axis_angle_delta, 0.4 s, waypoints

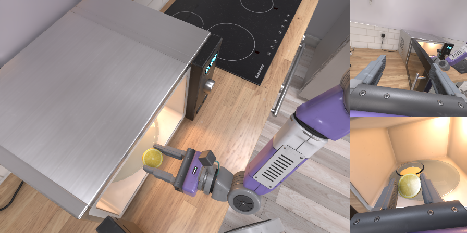R 420 -511 105, 79 -60 -14, -60 -80 0, 48. L 374 50 298, 42 -90 -7, -90 -42 3, 94. Camera 420 -341 647, -13 -44 -89, -97 26 1

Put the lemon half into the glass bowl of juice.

right position: 3.8 -2.8 -0.2; rotation: -0.57 -0.82 0.00 2.7; gripper: 4.6
left position: 0.0 0.0 0.0
